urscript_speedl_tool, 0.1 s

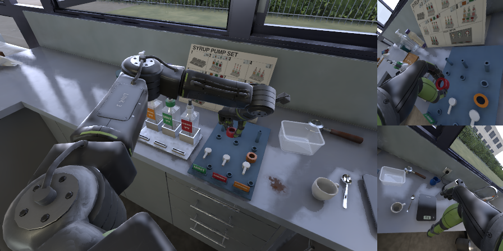R 490 200 208, 0 100 0, 74 0 67, 96, tips 15 -12 123, 21 106 124, 4 106 125, -13 107 122, -28 104 102. L 156 451 492, 0 100 1, 35 0 -94, 28, tips 15 -25 124, 24 -68 125, 6 -69 125, -10 -41 57, -21 -41 52. Base. Head 48 41. Camera 572, 0 66 76, 100 0 0

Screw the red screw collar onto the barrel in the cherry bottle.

speedl(in_tool([0.000, 0.000, 0.000, 0.00, 0.00, 0.00]), a=5) # right
rq_move(0) # right
set_thumb([0.000, 0.000, 0.000]) # right
set_index([0.000, 0.000, 0.000]) # right
set_middle([0.000, 0.000, 0.000]) # right
set_ring([0.000, 0.000, 0.000]) # right
set_little([0.000, 0.000, 0.000]) # right
speedl(in_tool([-0.085, -0.107, -0.174, -0.01, 0.01, -0.61]), a=5) # left
rq_move(220) # left
set_thumb([0.000, 0.011, 0.000]) # left
set_index([0.009, -0.009, 0.009]) # left
set_middle([0.000, 0.000, 0.000]) # left
set_ring([-0.010, -0.007, -0.004]) # left
set_little([0.000, 0.000, 0.000]) # left
set_base([0.000, 0.000, 0.00])
set_head([0.00, 0.00])
